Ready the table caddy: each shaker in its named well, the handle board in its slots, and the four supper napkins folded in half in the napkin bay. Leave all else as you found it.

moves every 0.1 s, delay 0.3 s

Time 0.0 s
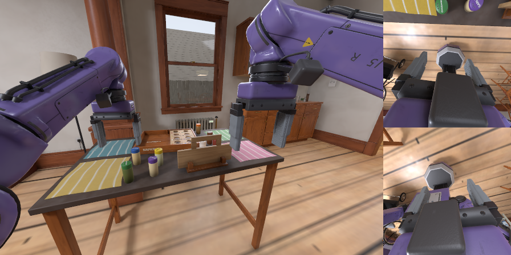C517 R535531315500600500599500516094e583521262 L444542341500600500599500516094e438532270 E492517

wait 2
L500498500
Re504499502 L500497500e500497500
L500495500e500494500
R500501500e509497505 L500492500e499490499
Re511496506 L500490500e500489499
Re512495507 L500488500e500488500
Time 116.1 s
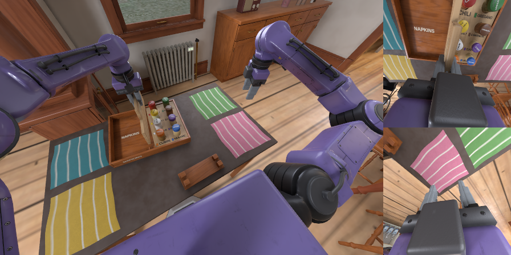C555 R561598366501600500498500600054e613568305 L438602352501600500594499534016e424536269 E475555

L499527501
L500523500
L500519500
hold
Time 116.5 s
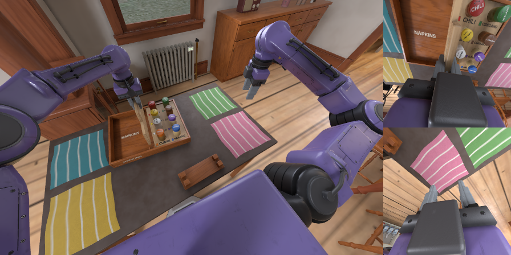C555 R561598366501600500498500600054e613568305 L435612355500600500593500538016e423542273 E475555

L500506499
L500502499
hold
hold
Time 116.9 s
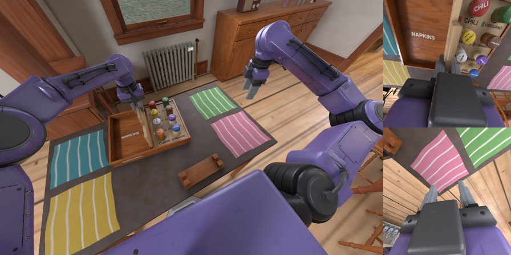C555 R561598366501600500498500600054e613568305 L435617355500600500593500538016e423544273 E475555

L500500500
L501501500
L501503500
L501505500
L501507500
L500509500
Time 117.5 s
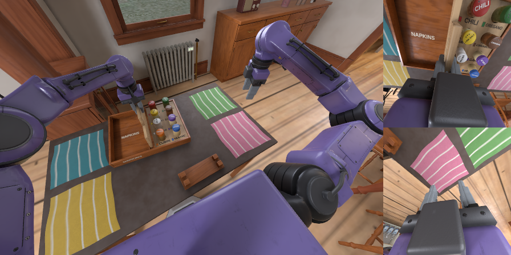C555 R561598366501600500498500600054e613568305 L435617355500600500593500538016e423544273 E475555

L500510500
L500510499
L500510499
L500510499
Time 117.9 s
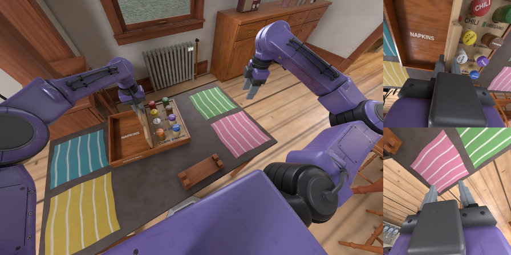C555 R561598366501600500498500600054e613568305 L435620355500600500593500538016e423545274 E475555

L501511500
L500511500
L500511500
L500510500
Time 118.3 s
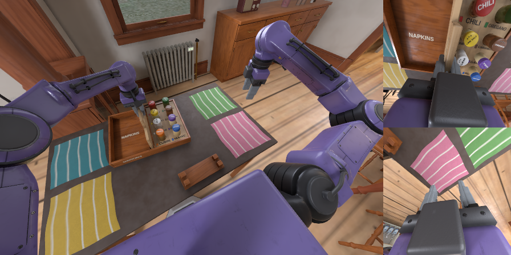C555 R561598366501600500498500600054e613568305 L435622355500600500593500538016e423546274 E475555

L501509500
L501507500
L500506499
L500505499
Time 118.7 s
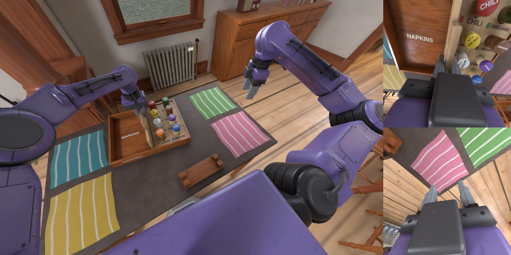C555 R561598366501600500498500600054e613568305 L435626355500600500593500538016e423548275 E475555

hold
L500501500
hold
hold
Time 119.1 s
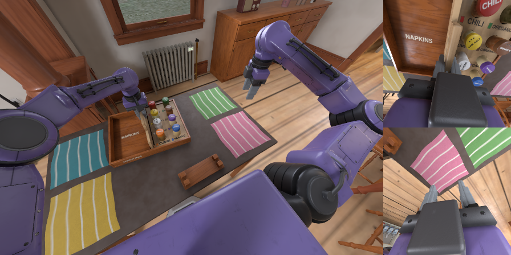C555 R561598366501600500498500600054e613568305 L435628355500600500593500538016e423549275 E475555

hold
L500500500
L500501500
L500503500
hold
L501503499
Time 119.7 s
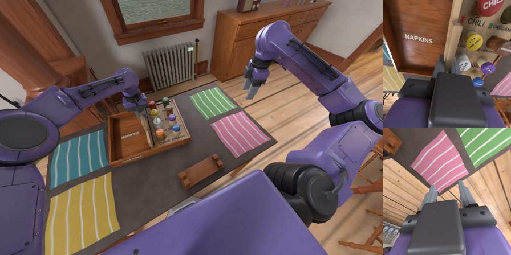C555 R561598366501600500498500600054e613568305 L435629355500600500593500538016e423549276 E475555

hold
hold
L501502500
hold
hold
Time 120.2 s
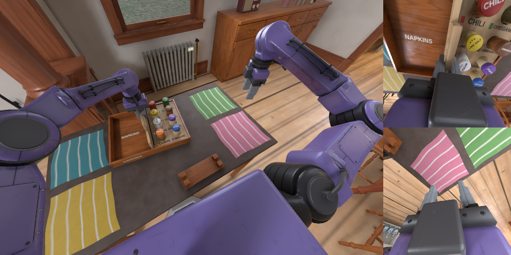C555 R561598366501600500498500600054e613568305 L435629355500600500593500538016e423549276 E475555

L500503500501500500536
hold
L500502500
L500499500500500500500
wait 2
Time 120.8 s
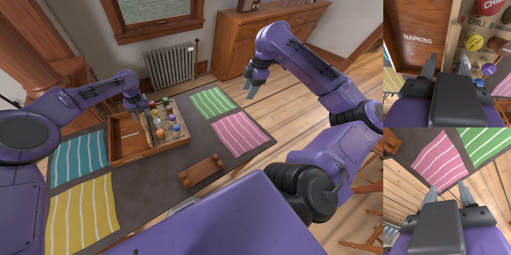C555 R561598366501600500498500600054e613568305 L435630355500600500593500538052e423549275 E475555

L500499500
L500493500
L499485500
L499475500
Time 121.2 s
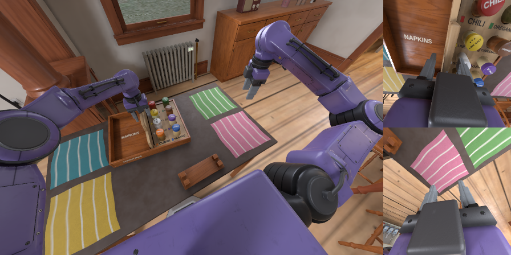C555 R561597366501600500498500600054e613568305 L436630355500600500593500538052e423549276 E475555

L500467499
L500461499
L500458499e499485493
L500459500
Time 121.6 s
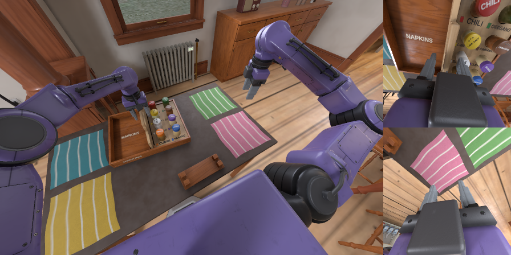C555 R561598366501600500498500600054e613568305 L435626355500600500593500538052e423548275 E475555

L500464500
L499474500
hold
hold
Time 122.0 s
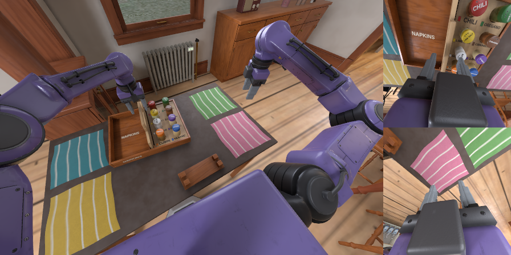C555 R561598366501600500498500600054e613568305 L435613355500600500593500538052e423543273 E475555

hold
hold
hold
hold
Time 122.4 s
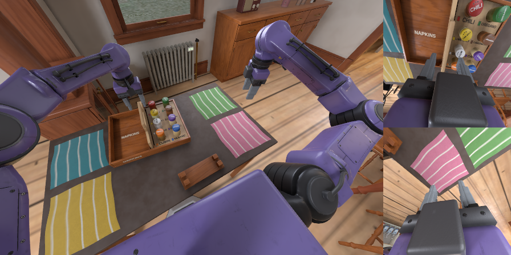C555 R561597366501600500498500600054e613568305 L435608355500600500593500538052e424541272 E475555

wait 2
B500500503
B500500512
B500500524
R498499500 B500500538
R497499500 L498500499 B500500549
R497499500 L497500499 B500500560
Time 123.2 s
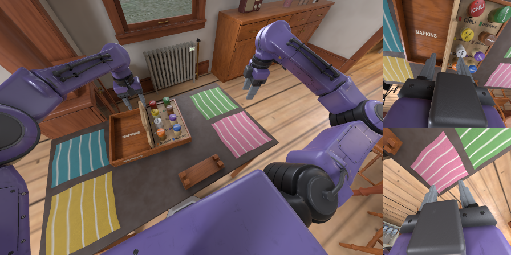C555 R561598366500600500498500600054e612568305 L435608355500600500593500538052e423541272 E475555

B500500569
R498500500 B500500576
R498500500500499500500 L499500499 B500500581
L499500499 B500500584
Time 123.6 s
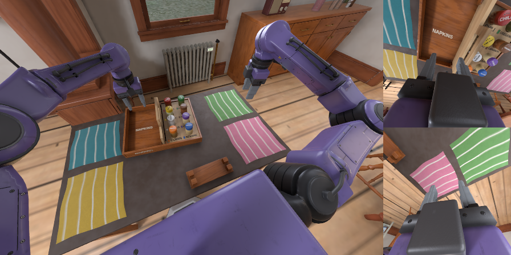C555 R561597366501600500498500600054e612568305 L435608354500600500593500538052e424541272 E475555

L499500499 B500500586
B500500585
B500500582
B500500578
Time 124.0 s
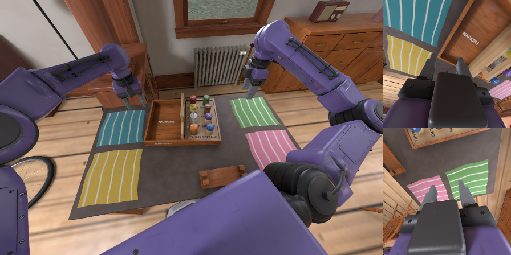C555 R561598366501600500498500600054e612568305 L435608354500600500593500538052e424541272 E475555

B500500571
B500500563
R501499499 B500500553
L502500500 B500500543
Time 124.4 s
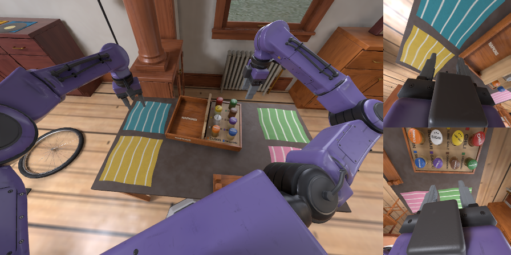C555 R561597366501600500497500600054e612568306 L435608354500600500593500538052e424541272 E475555

B500500530
R502500499 B500500517
R503500499500501501500 L503499501 B502500502
L502499501 B510500486
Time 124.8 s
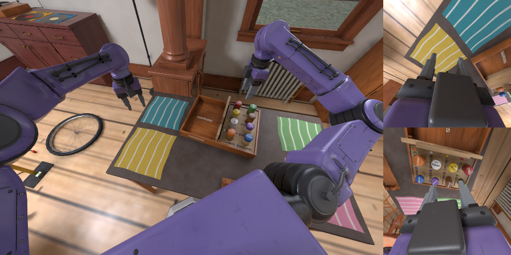C555 R561597366501600500497500600054e614568304 L435608354500600500593500538052e424541273 E475555

B521499466
R501501502 L501501502 B533499448
R501503504 L501503504 B541498436
B545497430
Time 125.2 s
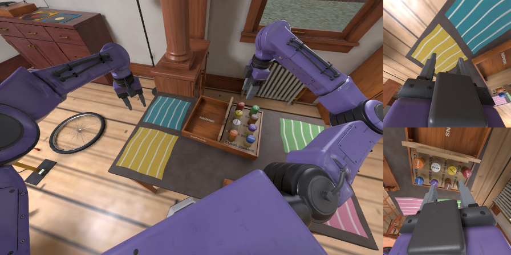C555 R561597366500600500498500600054e612568307 L435608355500600501593500538052e424541272 E475555

B545497428
B542497435
R502499498500500500500 B535498447
B525499462
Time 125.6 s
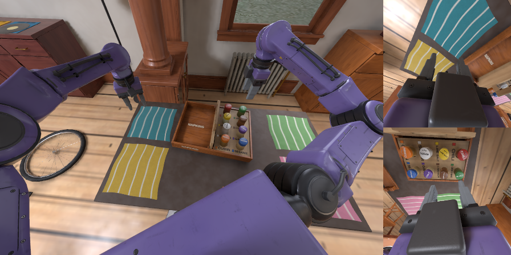C555 R562598366500600500498500600054e614568304 L436609355500600500593500538052e425541272 E475555

R499498498 B512499481
R498498497 L499498497
L498498496
hold
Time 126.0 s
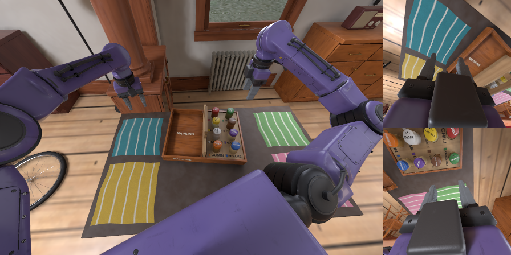C555 R562598365500600500498500600054e613568304 L436609354500600500593500538052e424541270 E475555

R499500501 L499500500
hold
hold
hold
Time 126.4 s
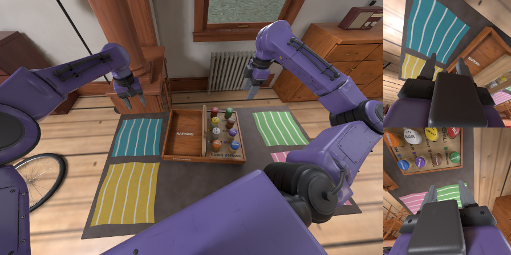C555 R561597366500600500498500600054e613568305 L435608355500600500593500538052e424541273 E475555

hold
hold
hold
R493501499500500500497 L496504499500507500500 B500500500
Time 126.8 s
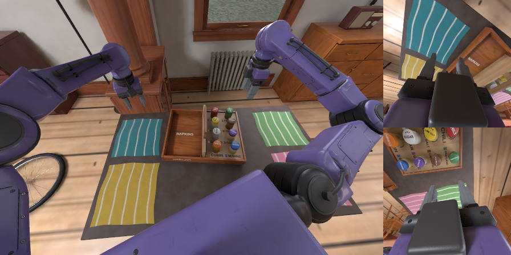C555 R561597366500600500498500600054e613568305 L435608355500600500593500538052e424541273 E475555

R486501498 L491508497500514500500
R477501495 L487511496500520500500
R469501495 L484513495500522500500
R461502494 L484513496500523500500
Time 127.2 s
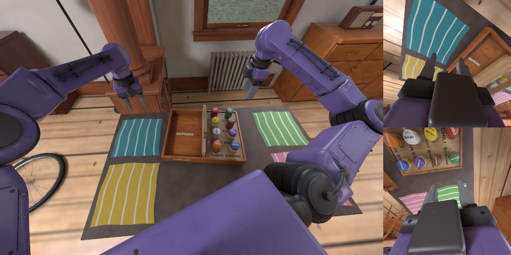C555 R560598366500600500498500600051e612568305 L435609354500600500594500533052e423541272 E475555

R454503493 L485513495500524500500
R448504491 L485513496500524500500
R443504490 L485513495500524500500
R439504489 L485514495500524500500
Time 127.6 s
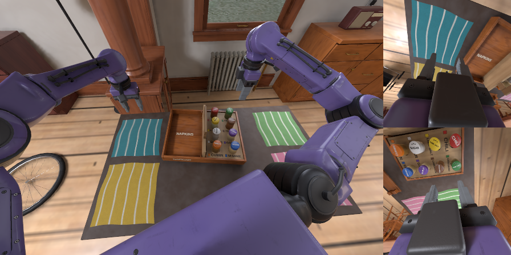C555 R550598364500600500498500600051e609566310 L430613353500600500599500510052e419542271 E475555

R437504489 L484513495500524500500
R436504489e465488528 L485514495500524500500
R436504489e462490528 L485513495500524500500
R436504489e459491527 L485513495500524500500
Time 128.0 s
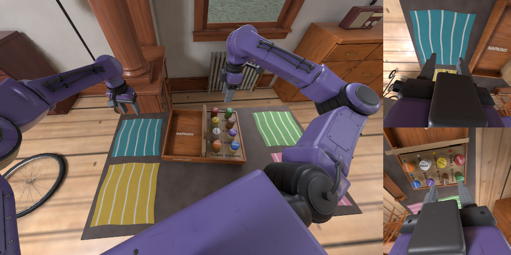C555 R532599361501600500498500600051e601562317 L426617352500600500599500485052e415544270 E475555

R436504489e457490525 L485513495500524500500
R436505489e454489523 L485514496500523500500
R436505489e452490521 L485514496499523500500
R436506489e450492519 L485513496499523500500
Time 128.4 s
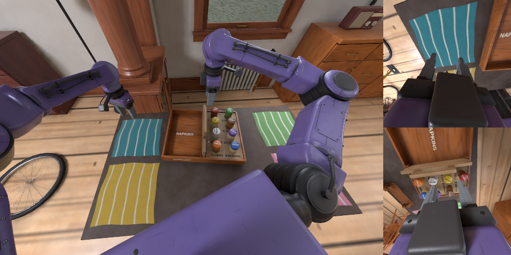C555 R513601357501600500498500600051e589558325 L421621350500600500592500461052e410546269 E475555

R437509490e449496517 L485513495500524500500
R438513490e448499515 L485513495500524500500
R439518491e447503513 L485513495500524500500e485512495
R440522491500499501500e448506510 L485513495500524500500
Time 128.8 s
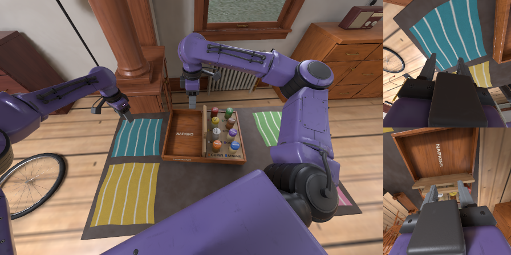C555 R497602354501600500498500600051e578556330 L417625349500600500582500443052e408548269 E475555

R442527492500498501500e448511508 L485514495500524500500
R444532493e448515506 L486513496500524500500
R446535493501498501500e451517503 L487513496500524500500
R448538493501498501500e451520501 L489511497500523500500
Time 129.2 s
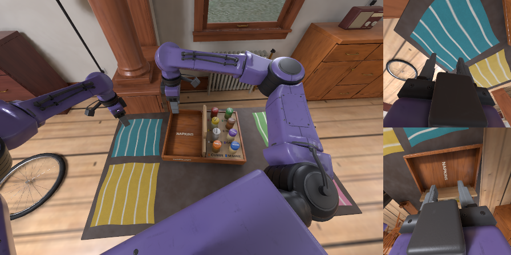C555 R479607351501600500498500600051e562556334 L413629348500600500565500424052e404552267 E475555

R450539494e452520498 L490512497500523500500
R452542494500498501500e452525496 L491511497500523500500
R456545495500498500500 L492511497500524500500
R462548496 L493511497500524500500
